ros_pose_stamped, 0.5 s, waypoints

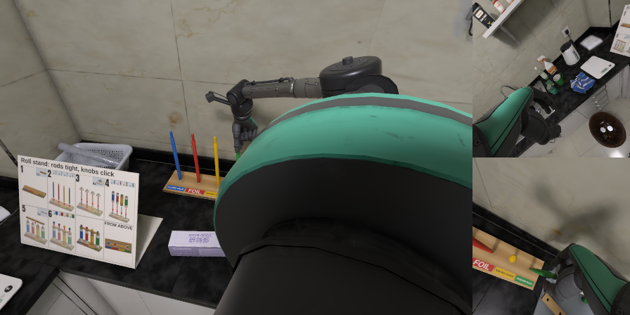R 336 -680 1023, -4 33 -94, 11 -93 -34, 11, tips 14 28 124, 15 66 125, 6 44 69, -10 40 63, -22 40 57. L 386 300 1253, -1 0 -100, -99 -14 1, 30, tips 15 -24 125, 24 -69 126, 6 -69 126, -10 -41 66, -21 -39 59. Base. Head -63 38. Camera 40 -77 1507, 35 -70 -62, -89 -45 0
right_pose: {position: {x: 0.3359, y: -0.6799, z: 1.0227}, orientation: {x: -0.984, y: -0.059, z: 0.012, w: 0.171}}
right_gripper: {position: 0.0114}
right_thumb: {thumb_x: 0.0140, thumb_y: 0.0282, thumb_z: 0.1238}
right_index: {index_x: 0.0150, index_y: 0.0656, index_z: 0.1250}
right_middle: {middle_x: 0.0062, middle_y: 0.0436, middle_z: 0.0694}
right_ring: {ring_x: -0.0096, ring_y: 0.0403, ring_z: 0.0626}
right_little: {little_x: -0.0217, little_y: 0.0398, little_z: 0.0566}
left_pose: {position: {x: 0.3858, y: 0.3004, z: 1.2528}, orientation: {x: 0.755, y: -0.656, z: -0.004, w: 0.001}}
left_gripper: {position: 0.0303}
left_thumb: {thumb_x: 0.0147, thumb_y: -0.0241, thumb_z: 0.1246}
left_index: {index_x: 0.0242, index_y: -0.0694, index_z: 0.1259}
left_middle: {middle_x: 0.0060, middle_y: -0.0693, middle_z: 0.1256}
left_ring: {ring_x: -0.0103, ring_y: -0.0405, ring_z: 0.0664}
left_little: {little_x: -0.0212, little_y: -0.0393, little_z: 0.0593}
base: {forward: 0.0000, left: 0.0000, turn_left: 0.000}
head: {pan: -1.101, tilt: 0.667}

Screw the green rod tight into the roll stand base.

right_pose: {position: {x: 0.3359, y: -0.6806, z: 1.0208}, orientation: {x: -0.984, y: -0.059, z: 0.012, w: 0.170}}
right_gripper: {position: 0.0030}
right_thumb: {thumb_x: 0.0154, thumb_y: 0.0346, thumb_z: 0.1247}
right_index: {index_x: 0.0159, index_y: 0.0616, index_z: 0.1261}
right_middle: {middle_x: 0.0065, middle_y: 0.0433, middle_z: 0.0746}
right_ring: {ring_x: -0.0096, ring_y: 0.0403, ring_z: 0.0662}
right_little: {little_x: -0.0210, little_y: 0.0392, little_z: 0.0594}
left_pose: {position: {x: 0.3861, y: 0.3004, z: 1.2527}, orientation: {x: 0.755, y: -0.656, z: -0.004, w: 0.001}}
left_gripper: {position: 0.0298}
left_thumb: {thumb_x: 0.0148, thumb_y: -0.0238, thumb_z: 0.1245}
left_index: {index_x: 0.0242, index_y: -0.0687, index_z: 0.1259}
left_ring: {ring_x: -0.0103, ring_y: -0.0406, ring_z: 0.0665}
left_little: {little_x: -0.0216, little_y: -0.0393, little_z: 0.0586}
base: {forward: -0.0001, left: 0.0000, turn_left: 0.000}
